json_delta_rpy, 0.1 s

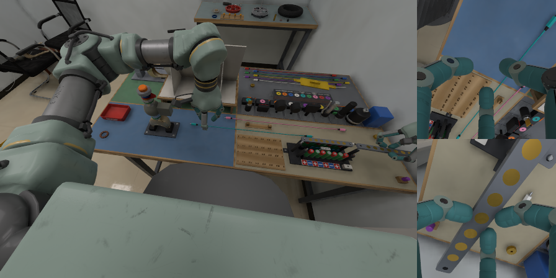R 433 -643 129, 0 -1 -100, 100 -4 0, 22, tips 0 -24 132, 14 10 131, -13 9 131. L 404 61 221, 0 0 -100, 50 87 0, 33, tips 0 24 146, 21 -12 146, -22 -13 147. Base. Camera 93 9 616, 51 8 -86, 14 -99 0

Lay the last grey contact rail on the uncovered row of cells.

{"right": {"position": {"x": -0.1, "y": -0.7, "z": -0.7}, "grip": 0.05, "index": {"index_x": 1.1, "index_y": -0.1, "index_z": -0.2}}, "left": {"position": {"x": 0.1, "y": -1.0, "z": 0.0}}, "base": {"forward": 0.2, "left": 24.1, "turn_left": -0.1}}
